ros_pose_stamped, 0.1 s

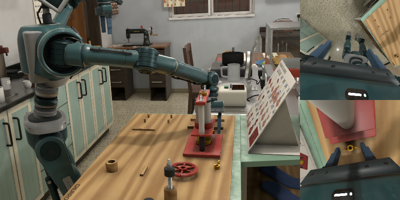R 569 -387 909, -15 -25 -96, -85 53 -1, 63. L 316 157 1295, 0 0 -100, 0 -100 0, 110. Base. Camera -119 -1615 1442, 33 91 -27, 93 -35 -6
right_pose: {position: {x: 0.5695, y: -0.3871, z: 0.9090}, orientation: {x: 0.477, y: -0.867, z: 0.074, w: 0.128}}
right_gripper: {position: 0.0625}
left_pose: {position: {x: 0.3160, y: 0.1570, z: 1.2946}, orientation: {x: 1.000, y: 0.001, z: 0.000, w: 0.001}}
left_gripper: {position: 0.1100}
base: {forward: 0.0000, left: 0.0000, turn_left: 0.000}

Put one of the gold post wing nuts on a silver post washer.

right_pose: {position: {x: 0.5684, y: -0.3862, z: 0.9090}, orientation: {x: 0.477, y: -0.866, z: 0.074, w: 0.128}}
right_gripper: {position: 0.0295}
left_pose: {position: {x: 0.3160, y: 0.1569, z: 1.2944}, orientation: {x: 1.000, y: 0.001, z: 0.000, w: 0.001}}
